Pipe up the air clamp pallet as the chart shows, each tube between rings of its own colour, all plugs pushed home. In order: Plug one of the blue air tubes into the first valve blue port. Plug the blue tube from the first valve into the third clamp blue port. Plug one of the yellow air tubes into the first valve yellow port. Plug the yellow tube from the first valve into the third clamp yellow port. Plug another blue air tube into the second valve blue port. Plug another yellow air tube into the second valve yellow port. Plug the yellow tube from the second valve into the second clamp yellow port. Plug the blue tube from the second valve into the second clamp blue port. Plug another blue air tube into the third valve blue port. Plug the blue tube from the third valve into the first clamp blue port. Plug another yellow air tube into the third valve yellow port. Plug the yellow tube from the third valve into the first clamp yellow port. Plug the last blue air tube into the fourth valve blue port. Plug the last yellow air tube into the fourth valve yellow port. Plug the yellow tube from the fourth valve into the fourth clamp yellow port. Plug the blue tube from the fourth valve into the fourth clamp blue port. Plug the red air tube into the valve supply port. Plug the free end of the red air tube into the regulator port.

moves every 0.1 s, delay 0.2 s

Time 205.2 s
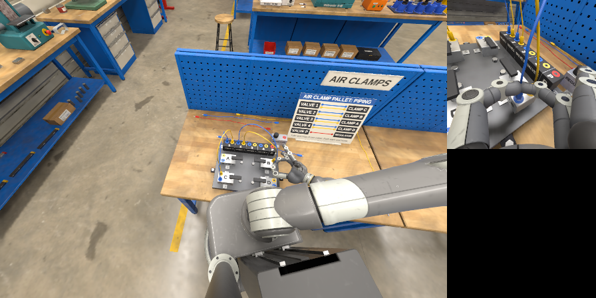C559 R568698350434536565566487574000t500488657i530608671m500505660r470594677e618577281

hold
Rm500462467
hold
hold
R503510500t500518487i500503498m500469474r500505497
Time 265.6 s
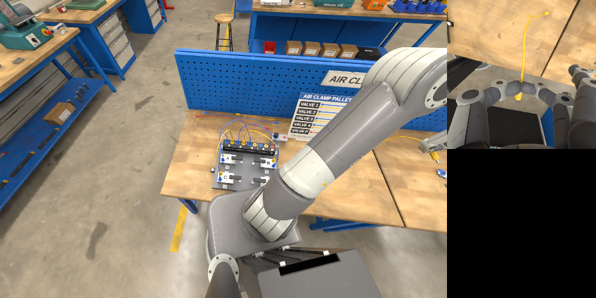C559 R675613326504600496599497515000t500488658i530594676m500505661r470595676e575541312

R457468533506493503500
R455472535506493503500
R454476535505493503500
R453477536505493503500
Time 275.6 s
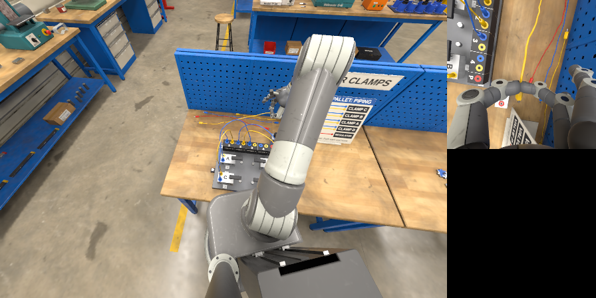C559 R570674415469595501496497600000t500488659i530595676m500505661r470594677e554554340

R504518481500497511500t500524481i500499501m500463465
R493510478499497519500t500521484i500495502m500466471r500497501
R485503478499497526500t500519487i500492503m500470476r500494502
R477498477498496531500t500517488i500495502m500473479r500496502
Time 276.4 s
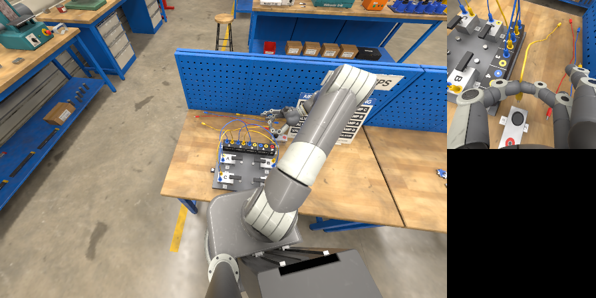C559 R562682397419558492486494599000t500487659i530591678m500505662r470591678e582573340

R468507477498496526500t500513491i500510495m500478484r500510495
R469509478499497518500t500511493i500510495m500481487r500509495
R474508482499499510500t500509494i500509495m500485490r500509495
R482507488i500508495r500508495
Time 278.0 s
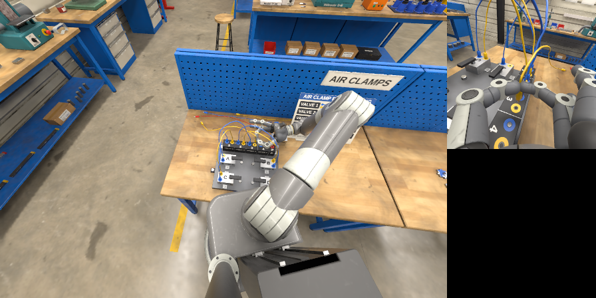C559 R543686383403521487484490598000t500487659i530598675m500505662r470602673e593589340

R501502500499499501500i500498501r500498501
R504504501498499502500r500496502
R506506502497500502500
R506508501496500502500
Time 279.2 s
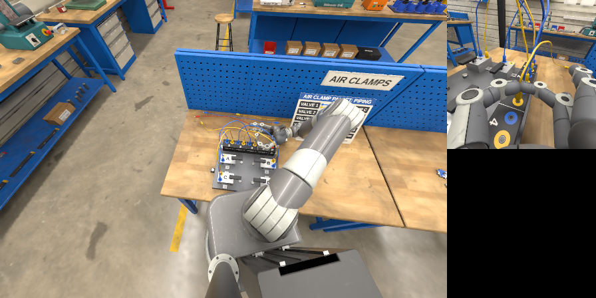C559 R544692383403516485484495599000t500487659i530595676m500505662r470595676e593599342

R501504500t500509494i500506497m500486490r500506497
R500503500t500507495i500511494m500489493r500511495
Rt500505497i500513493m500492495r500513493
Ri500513492r500513493
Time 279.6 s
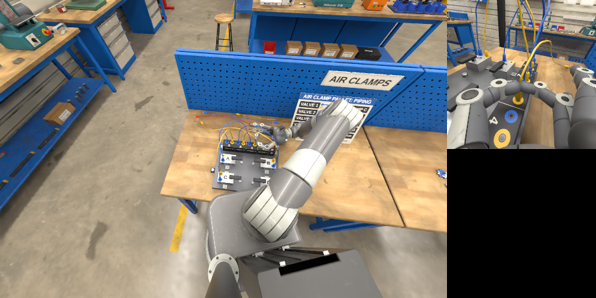C559 R544693383403516485484495599000t500486659i530600674m500505662r470600673e593600342

Ri500511493r500510493
Ri500508495r500508495
R500502500501500498500i500505496r500505496
R500503500502500497500
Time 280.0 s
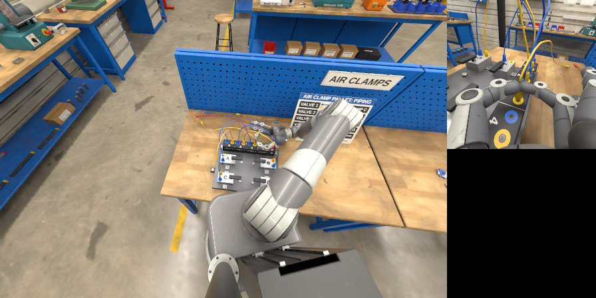C559 R544693383403516485484495599000t500486660i530615665m500506662r470614665e593600342

R500503500503500496500t500506496i500501499m500491495r500503497
R501504500504500496500t500507496m500490494
R501504500504500496500r500507495
R501505499503500496500t500508495i500499501m500489493
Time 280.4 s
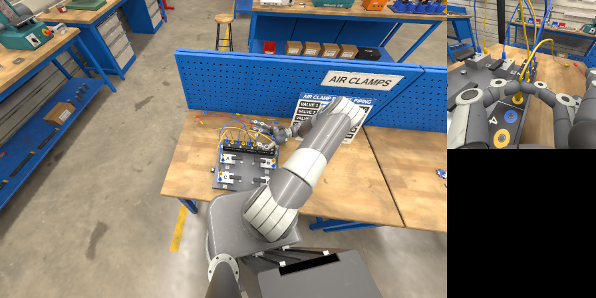C559 R544693384403522486484492598000t500486660i530617663m500506662r470614666e592596342

R501505499503500495500i500498501m500488493r500504497
R501506500503500495500t500509495i500498502m500487492
R501506500503499495500i500498501
R501507499503499496500t500509494i500498501m500486491r500499501
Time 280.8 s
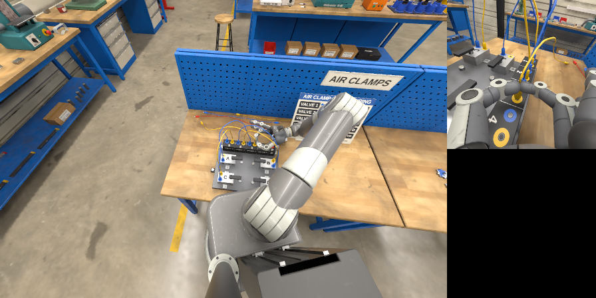C559 R544693384405528487484489598000t500486659i530616664m500506662r470620661e591592342

R502506500504500496500t500510494m500485491
R501505500504500496500i500499501m500485490
R501506500503500495500t500511494m500484490r500499501
R501508500503500496500t500511493i500499501m500483489
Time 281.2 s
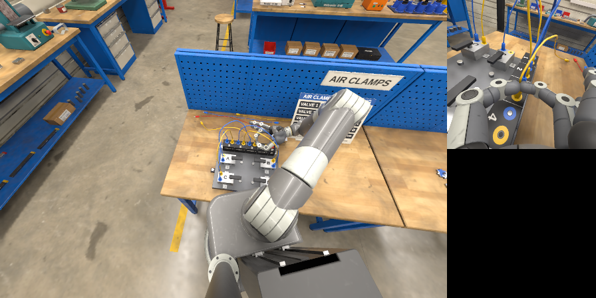C559 R544694384406533489483485597000t500486659i530614665m500506661r470619662e590588342

R501511500i500498501
R501514500t500512493m500482488r500499501
R501515501t500512493i500499501m500481488
Rt500513493i500499501m500480488r500499501
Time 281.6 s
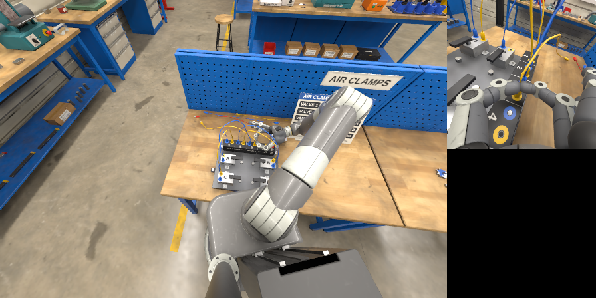C559 R544694384407536490483483597000t500486659i530612667m500506661r470618663e590587342

Rm500480487
Rt500513492i500498501m500479486r500499501
Rt500514492i500498501m500478486
Rm500478485r500499501
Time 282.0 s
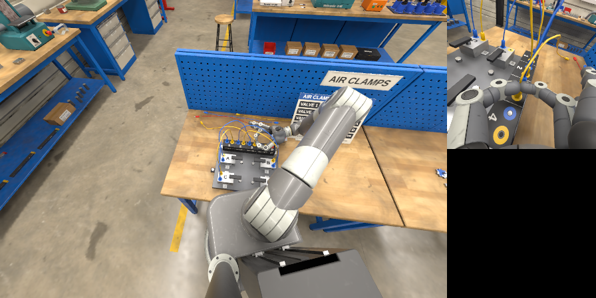C559 R544694384407536490483484597000t500487658i530611668m500506661r470617663e590587342

Rt500515491i500499501m500477485
Ri500499501m500476484r500499501
Ri500498501r500499501
Rt500516490m500475483
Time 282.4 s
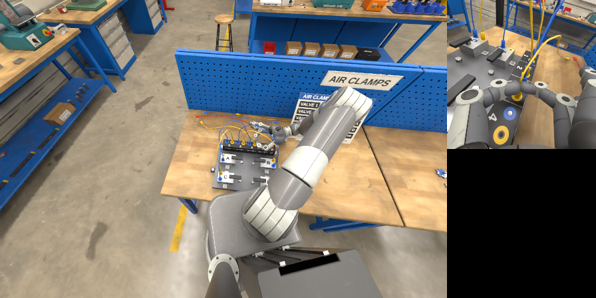C559 R544694384407536490483484597000t500487658i530609669m500506661r470616664e590587342

Rm500475482r500499501
Rt500517490i500499501m500474482
Rt500517489m500473481
Ri500498501r500499500
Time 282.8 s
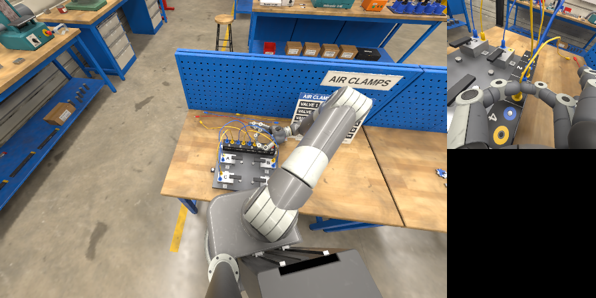C559 R544694384407536490483484597000t500487658i530607670m500506661r470615666e590587342

Rt500518489m500472480
Rt500518488i500498501m500472479r500498501
Rt500519488m500471479r500494504
Ri500499501m500470478r500493505
Rt500519487i500499501m500470477r500494504
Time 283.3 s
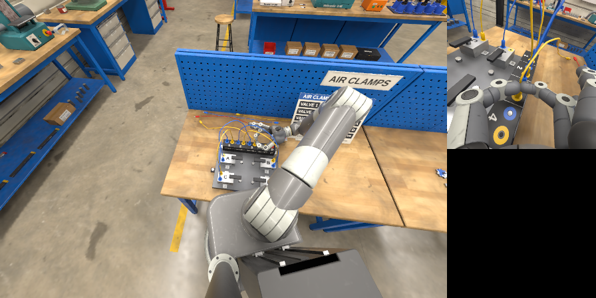C559 R544694384407536490483484597000t500487658i530605671m500506661r470613666e590587342

Rt500520487i500498501
Rm500469476
Rt500521486i500498501m500468475r500498501
hold
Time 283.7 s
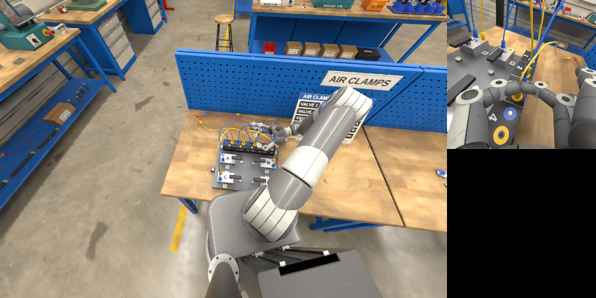C559 R544694384407536490483484597000t500487658i530603672m500506661r470606671e590586342

Ri500499501m500467474r500498501
Rt500522485i500498501m500467473r500497501
R502514501r500498501
R502510501t500514490i500505497m500477482r500505497
R502505501t500499497i500516490m500499494r500515490
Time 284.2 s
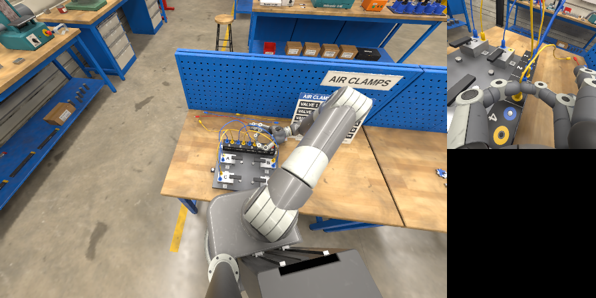C559 R544694384407536490483484597000t500487658i530601673m500506661r470602673e590586342

R502502501t500488501i500519487m500516499r500518488
R503500501t500487500i500516489m500519500r500515489
R503499500t500486501i500511491m500519502r500510492
R502499500t500492500m500508501
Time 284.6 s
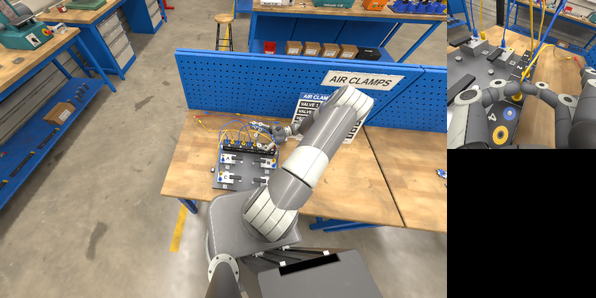C559 R544694383408537489482484597007t500483657i530616664m500513658r470618663e589585341

R506498501t500498500m500501500r500504496
R513498504500499499500r500502498
R521498512503497497500r500502498
R520497521506494495500r500503497
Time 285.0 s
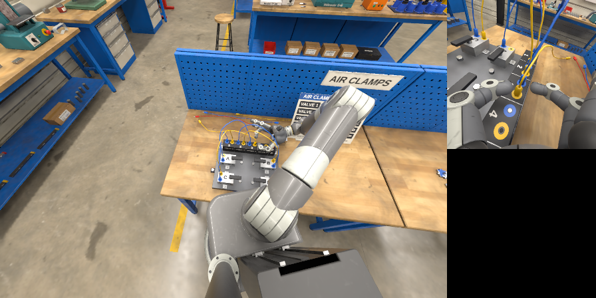C559 R547693384408537489482483597028t500473657i530624657m500525660r470623659e590586340

R502496535511489491500t500501500
R480496547515484487500
R463498550517481484500
R456500546518480484500
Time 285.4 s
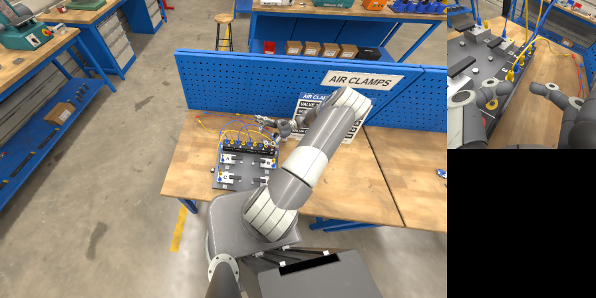C559 R550692396414548483468474591027t500474658i530625657m500524660r470622659e583586346

R452500541518480485500
R450501538518481486500e451489519
R447503535518481488500e451491516
R444505532518480488500
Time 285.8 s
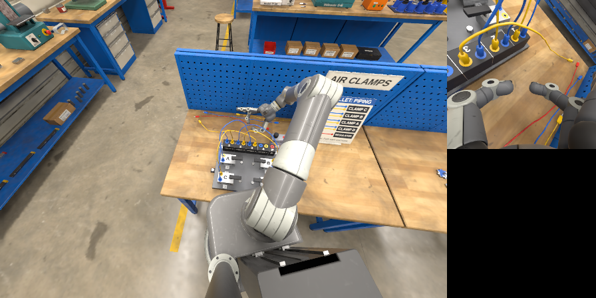C559 R532692415434571475436464567026t500474658i530625657m500524660r470622659e563583355

R443506528518479489500
R442507525518479490500
R441509521519479490500
R440511517520478491500
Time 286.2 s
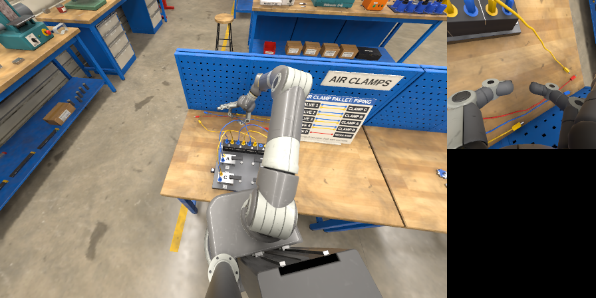C559 R508695428454586479413463533026t500474658i530625657m500524660r470622659e543582361

R440513513520478491500
R441516511519478491500
R442519510519477492500
R443520509518477492500
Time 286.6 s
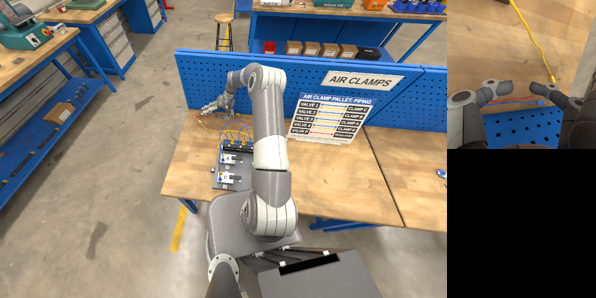C559 R483701436472596492404472493026t500474658i530625657m500524660r470622659e523582361

R450519508515480493500
R458516507513484494500
R471512505510488496500
R481508503506492498500
